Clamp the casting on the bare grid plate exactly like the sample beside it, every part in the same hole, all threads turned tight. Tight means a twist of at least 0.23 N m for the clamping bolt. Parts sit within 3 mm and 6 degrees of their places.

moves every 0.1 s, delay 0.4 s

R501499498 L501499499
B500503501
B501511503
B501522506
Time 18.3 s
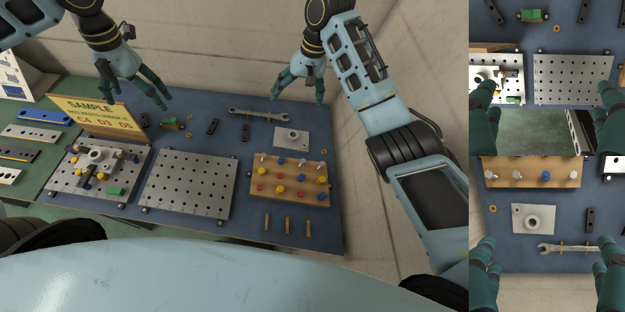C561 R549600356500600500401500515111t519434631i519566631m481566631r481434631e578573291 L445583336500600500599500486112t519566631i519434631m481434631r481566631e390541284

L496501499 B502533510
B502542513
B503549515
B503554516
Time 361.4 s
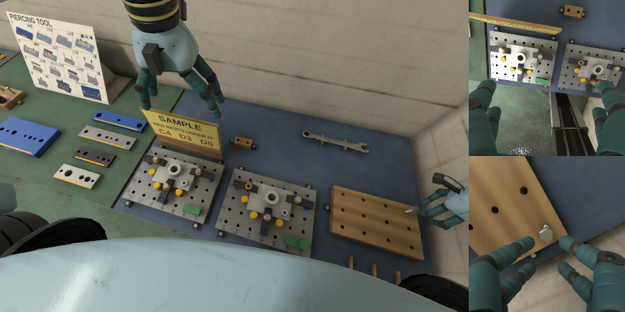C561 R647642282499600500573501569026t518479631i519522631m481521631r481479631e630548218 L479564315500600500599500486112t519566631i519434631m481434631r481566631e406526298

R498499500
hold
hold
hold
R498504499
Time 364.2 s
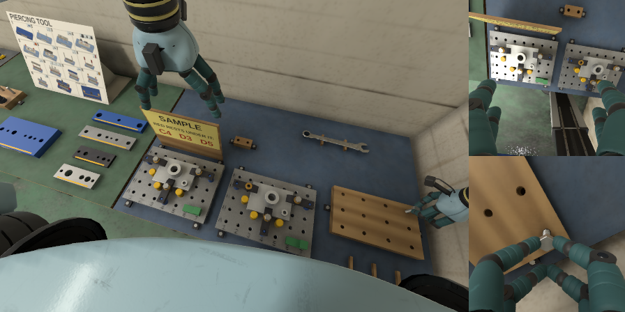C561 R647647283500600500573500569010t518487630i519513631m481505628r481495628e630550220 L479564315500600500599500486112t519566631i519434631m481434631r481566631e406526298

R491471501500497499500
R480475503500492500500
R463481506500485500500
R449486509500479500500
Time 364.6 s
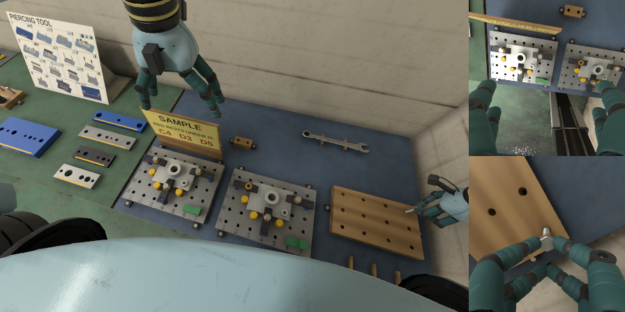C561 R646643282500600500573500569010t518487630i519513631m481505628r481495628e630549219 L479564315500600500599500486112t519566631i519434631m481434631r481566631e406526298

R441491511500476500500
R439493511500475500500
R437495512500475501500
R437495512500475501500
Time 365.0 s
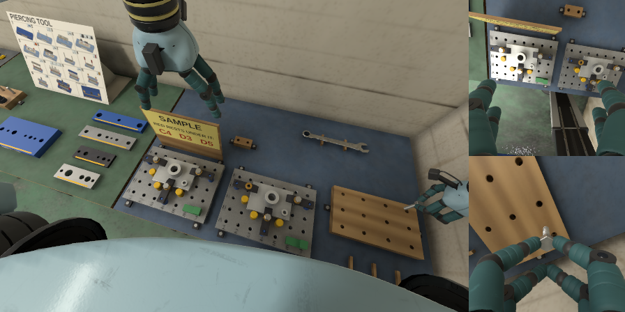C561 R638635284501600500564499577010t518487630i519513631m481505628r481495628e629546216 L479564315500600500599500486112t519566631i519434631m481434631r481566631e406526298

R437496512500474501500
R437495512501474501500
R436495511501474501500
R436495511501475500500
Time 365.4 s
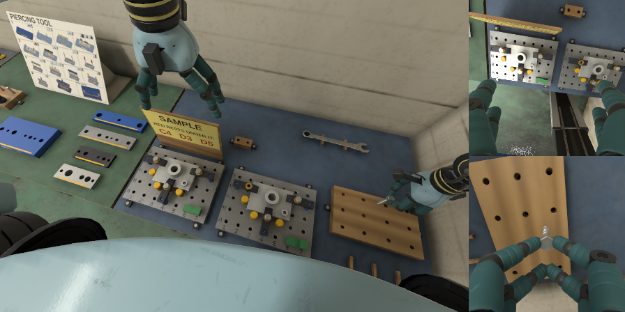C561 R616632289501600501537499593010t518487630i519513631m481505628r481495628e630547218 L479564315500600500599500486112t519566631i519434631m481434631r481566631e407526298

R436495512500475500500e496519545
R436496512500475500500e492519550
R436495512500474501500e487518553
R435495512501474501500
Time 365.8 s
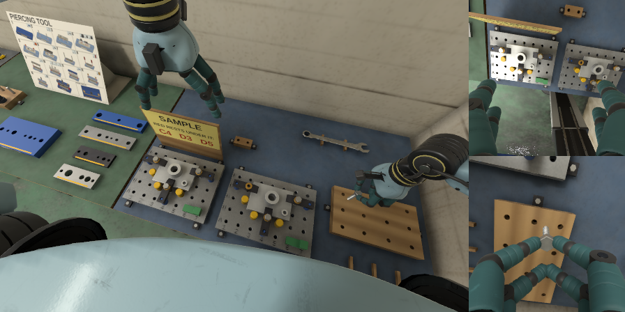C561 R594631293501600502506498600010t518487630i519513631m481505628r481495628e631552227 L479564315500600500599500486112t519566631i519434631m481434631r481566631e407526298

R434495511501474501500
R434495511501475501500
R434496511500475501500
R434496511500475501500
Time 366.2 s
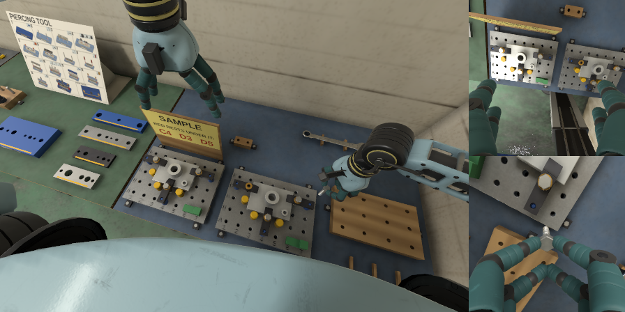C561 R571629298500600501474499597010t518487630i519513631m481505628r481495628e628559245 L479564315500600500599500486112t519566631i519434631m481434631r481566631e407526298

R434495511501474501500
R436496510501475501500
R439499509501476501500
R449503508501480501500
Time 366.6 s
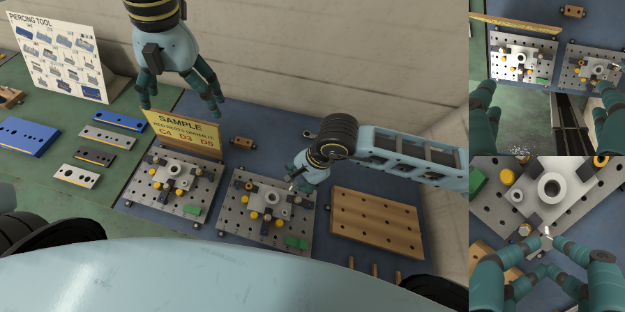C561 R548628302499600501445498584010t518487630i519513631m481505628r481495628e618566265 L479564315500600500599500486112t519566631i519434631m481434631r481566631e407526298

R463507505501486501500
R478508503501492501500
Ri500466479m500476484r500524484
hold
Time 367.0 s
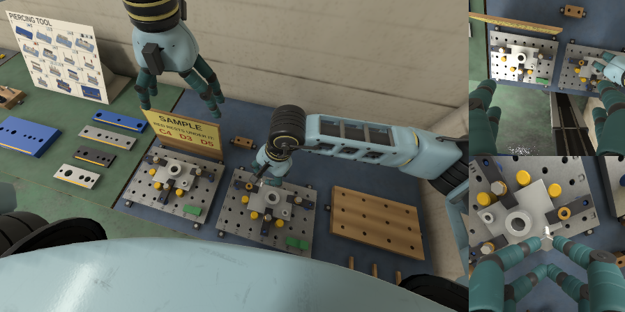C561 R525627306499600501422498563010t518487630i519513631m481505628r481495628e601570281 L479564314500600500599500486112t519566631i519434631m481434631r481566631e407526297

hold
hold
hold
hold
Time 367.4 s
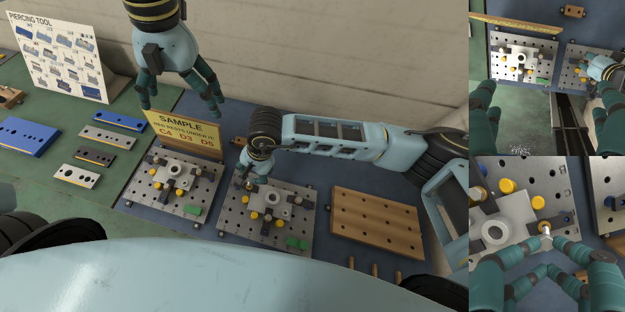C561 R517630307498600502416498555010t518487630i519513631m481505628r481495628e592571286 L479564314500600500599500486112t519566631i519434631m481434631r481566631e407526297

hold
R502500498
hold
hold
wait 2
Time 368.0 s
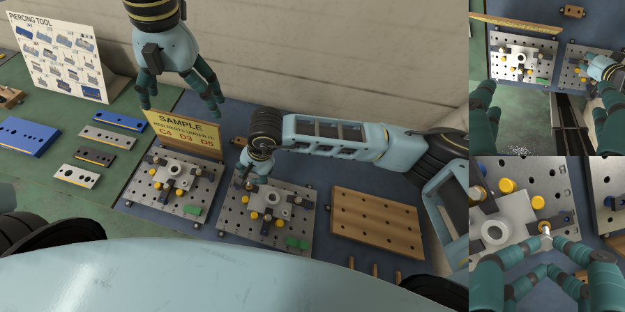C561 R517630307498600502416497555010t518487630i519513631m481505628r481495628e592571286 L479564314500600500599500486112t519566631i519434631m481434631r481566631e407526297

hold
R501502499500500501500
R501503499
R501505499
R501505499
R500506499
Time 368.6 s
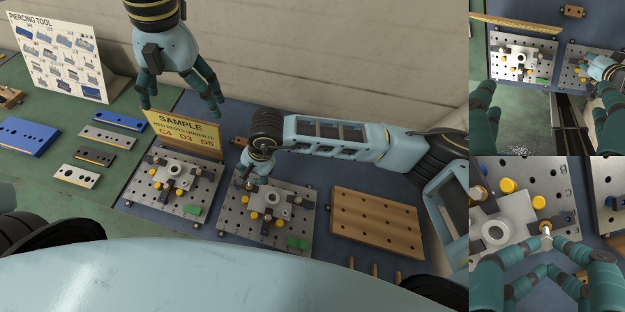C561 R518630307498600502416497555010t518487630i519513631m481505628r481495628e593571286 L479564314500600500599500486112t519566631i519434631m481434631r481566631e407526297

R500506499
R500506499
R500506499
R500506499
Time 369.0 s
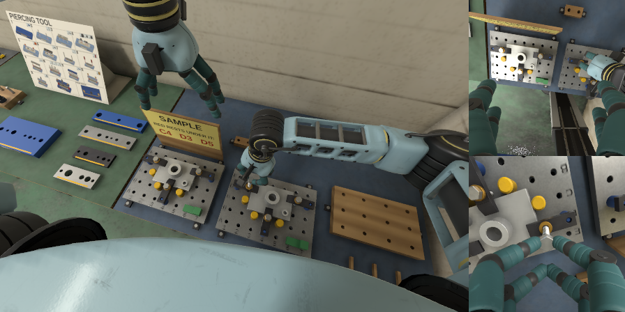C561 R518632307497600502416497555010t518487630i519513631m481505628r481495628e593572285 L479564314500600500599500486112t519566631i519434631m481434631r481566631e407526297

R500506498
R500506498
R501506499
R501506499
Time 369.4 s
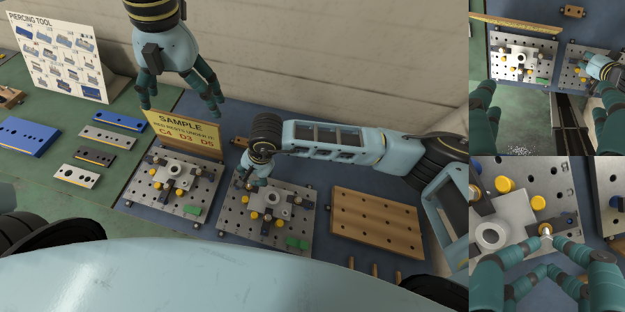C561 R518634307497600502416497555010t518487630i519513631m481505628r481495628e593573285 L479564314500600500599500486112t519566631i519434631m481434631r481566631e407526297

R501506499
R500506499
R500506499
R500506499
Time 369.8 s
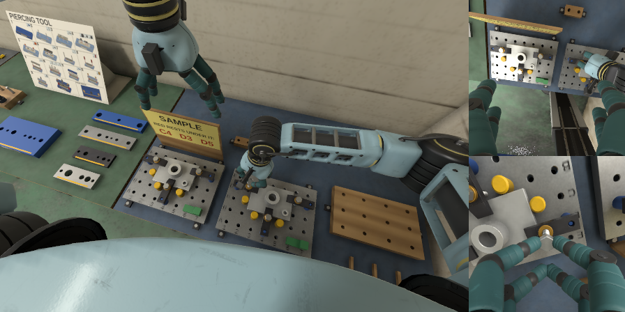C561 R518637307497600502416497555010t518487630i519513631m481505628r481495628e592574285 L479564314500600500599500486112t519566631i519434631m481434631r481566631e407526297

R500506498
R500506498
R501507499
R501507499
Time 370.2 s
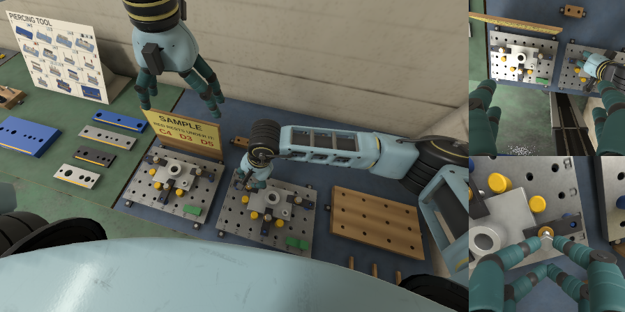C561 R518639307497600502416497555010t518487630i519513631m481505628r481495628e592575285 L479564314500600500599500486112t519566631i519434631m481434631r481566631e407526297

R501505499
hold
hold
R503500497499524500500
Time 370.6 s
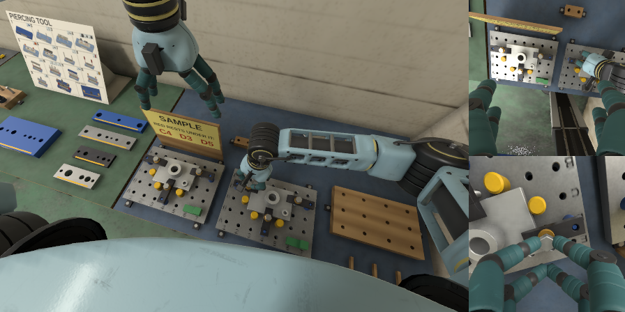C561 R518642307497600502416497555010t518487630i519513631m481505628r481495628e592576284 L479564314500600500599500486112t519566631i519434631m481434631r481566631e407526297

R505500494499548499500
R506500491499565499500
R505500489499569499500
R503500489499569499500
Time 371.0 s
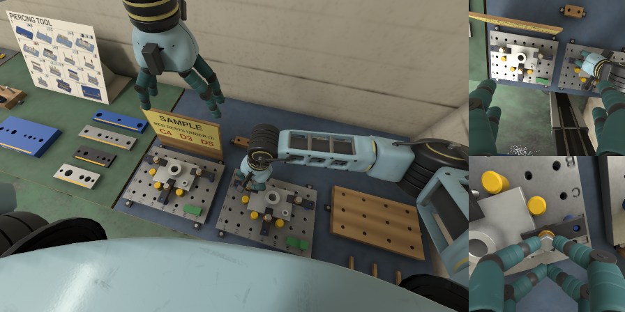C561 R518643307497600502417497556010t518487630i519513631m481505628r481495628e592576284 L479564315500600500599500486112t519566631i519434631m481434631r481566631e407526298

R501500488499569500500t500520491i501466478e498521487
R498500488499570500500
R496500489499570500500
R494500490499570500500
